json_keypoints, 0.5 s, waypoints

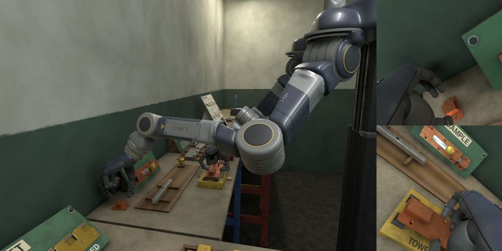R 400 12 856, 0 0 -100, 100 0 0, 26, tips 17 19 107, 17 75 108, 6 45 63, -10 43 56, -22 42 51. L 642 289 868, -1 0 -100, -99 -14 1, 40, tips 15 -19 125, 24 -74 126, 6 -74 126, -10 -40 66, -22 -39 60. Base. Camera 258 921 1192, 26 -95 -17, -97 -26 -1
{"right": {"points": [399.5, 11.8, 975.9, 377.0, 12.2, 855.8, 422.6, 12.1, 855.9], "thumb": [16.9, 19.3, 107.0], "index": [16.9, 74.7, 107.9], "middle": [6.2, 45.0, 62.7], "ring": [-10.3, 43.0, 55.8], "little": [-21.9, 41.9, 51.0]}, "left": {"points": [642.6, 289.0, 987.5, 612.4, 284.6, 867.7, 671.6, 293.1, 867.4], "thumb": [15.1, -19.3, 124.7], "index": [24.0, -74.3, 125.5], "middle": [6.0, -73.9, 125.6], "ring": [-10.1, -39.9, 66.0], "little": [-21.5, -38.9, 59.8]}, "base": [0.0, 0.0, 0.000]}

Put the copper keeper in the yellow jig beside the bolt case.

{"right": {"points": [399.6, 11.7, 976.5, 385.0, 12.1, 856.5, 415.0, 12.0, 856.6], "thumb": [17.4, 30.5, 103.7], "index": [18.4, 63.4, 104.0], "middle": [6.6, 44.6, 63.0], "ring": [-10.1, 42.5, 56.0], "little": [-21.3, 41.1, 51.2]}, "left": {"points": [643.7, 290.5, 962.7, 613.5, 286.3, 842.9, 672.5, 294.3, 842.5], "thumb": [15.2, -19.2, 124.5], "index": [24.0, -74.4, 125.5], "middle": [6.5, -73.3, 125.7], "ring": [-10.2, -39.9, 66.1], "little": [-20.9, -38.9, 59.2]}, "base": [0.0, -0.1, 0.000]}
